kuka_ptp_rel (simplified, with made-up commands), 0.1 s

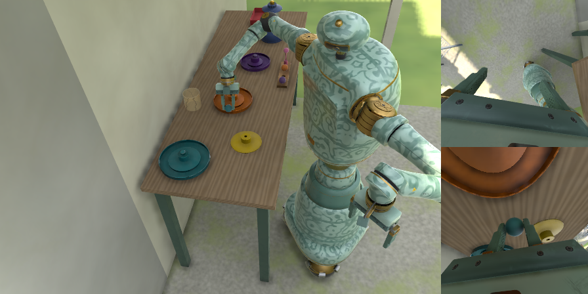R joints 96 86 -116 107 118 -58 142, 392 -404 75, 15 36 -92, -91 42 2, 37. L joints -67 74 101 112 164 -157 92, 268 546 319, 0 0 -100, 29 -96 0, 110. Torso joints 329. Base. Camera 746 980 1246, -14 -69 -71, -95 30 -10

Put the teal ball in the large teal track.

R: PTP_REL {A1 1.74, A2 -4.46, A3 -2.23, A4 -2.49, A5 0.03, A6 1.67, A7 2.58}
R: GRIP(34.8)
L: PTP_REL {A1 0.29, A2 -0.04, A3 -0.41, A4 0.02, A5 -0.29, A6 0.19, A7 -0.21}
SET_torso({t1 0.8})
